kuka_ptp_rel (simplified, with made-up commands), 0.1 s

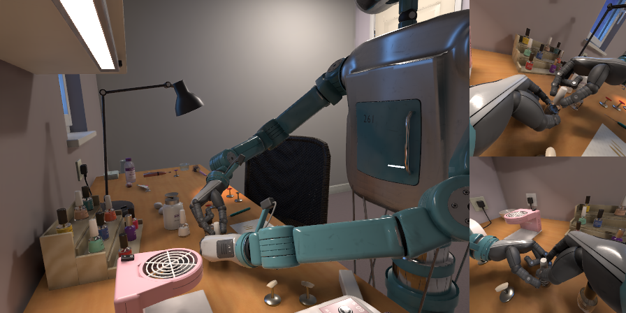R joints 53 34 -63 81 80 -31 25, 560 -61 56, -16 67 -72, 97 24 1, 6, tips 17 31 125, 16 59 125, 7 46 62. L joints 39 9 -41 60 89 -31 1, 558 -52 19, -15 -87 -47, -99 17 0, 15, tips 16 -26 124, 16 -67 125, 7 -45 63. Torso joints 265. Camera 668 566 339, -25 -95 -17, -96 26 -5

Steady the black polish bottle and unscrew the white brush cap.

R: PTP_REL {A1 -0.34, A2 0.32, A3 -0.02, A4 0.86, A5 -2.10, A6 0.59, A7 2.81}
R: GRIP(9.1)
R: SET_thumb({thumb_x 0.0, thumb_y -2.5, thumb_z -0.5})
R: SET_index({index_x 0.0, index_y 2.3, index_z 0.1})
L: PTP_REL {A1 -0.02, A2 0.02, A3 -0.02, A4 0.06, A5 -0.03, A6 0.02, A7 0.05}
L: GRIP(18.4)
L: SET_thumb({thumb_x -0.5, thumb_y 3.0, thumb_z 0.0})
L: SET_index({index_x -0.3, index_y -2.3, index_z 0.1})
